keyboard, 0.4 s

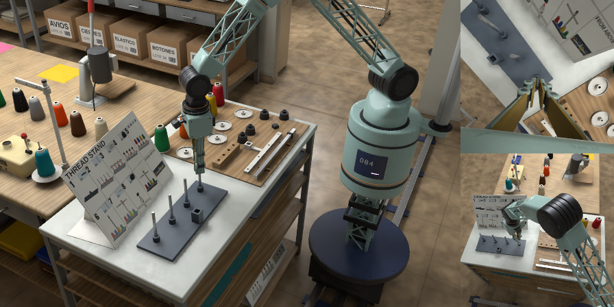R -115 1029 1356, 0 100 0, -30 0 95, 8. Camera 1155, 0 58 81, 100 0 0

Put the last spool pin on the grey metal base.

> f1 z19
